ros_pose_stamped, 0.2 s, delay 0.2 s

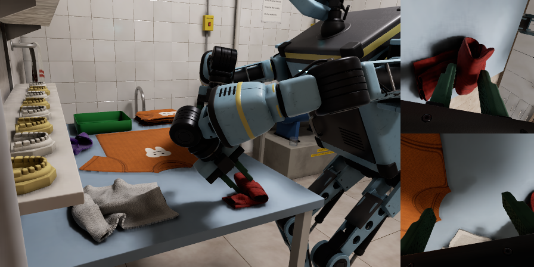R 504 -33 888, 19 16 -97, -66 75 0, 90. L 504 183 805, -69 0 -73, -73 0 69, 30. Base. Camera 828 797 1129, -31 -91 -28, -95 32 3
right_pose: {position: {x: 0.5038, y: -0.0332, z: 0.8875}, orientation: {x: -0.349, y: 0.929, z: 0.041, w: 0.116}}
right_gripper: {position: 0.0900}
left_pose: {position: {x: 0.5037, y: 0.1831, z: 0.8049}, orientation: {x: 0.657, y: -0.657, z: -0.261, w: 0.261}}
left_gripper: {position: 0.0303}
base: {forward: 0.0000, left: 0.0000, turn_left: 0.000}

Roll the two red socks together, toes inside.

right_pose: {position: {x: 0.5038, y: -0.0330, z: 0.8877}, orientation: {x: -0.349, y: 0.929, z: 0.041, w: 0.116}}
left_pose: {position: {x: 0.5098, y: 0.1832, z: 0.8250}, orientation: {x: 0.679, y: -0.678, z: -0.202, w: 0.198}}
left_gripper: {position: 0.0433}
